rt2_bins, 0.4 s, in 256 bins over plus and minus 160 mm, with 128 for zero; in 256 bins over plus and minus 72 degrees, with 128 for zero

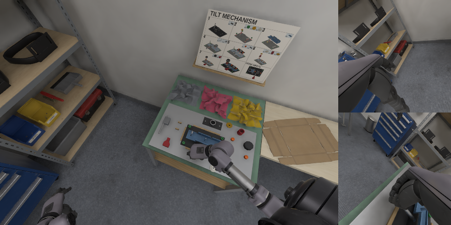R 286 -273 810, 4 -7 -100, 69 73 -3, 2, tips 15 37 124, 20 46 121, 5 62 126, -12 43 56, -28 40 51. L 456 338 889, 0 0 -100, -100 0 0, 96, tips 15 12 123, 26 -105 124, 5 -106 125, -16 -106 122, -40 -102 103. Base. Head -36 60. Camera 214 -39 1668, 41 -29 -87, -58 -81 0

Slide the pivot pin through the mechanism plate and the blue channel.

0 129 127 128 128 128 128 255 128 127 128 128 128 128 128 128 127 128 128 128 128 128 128 128 128 128 128 128 128 0 128 128 128 128 128 128 128 128 128 128 128 128 128 128 128 128 128 128 128 128
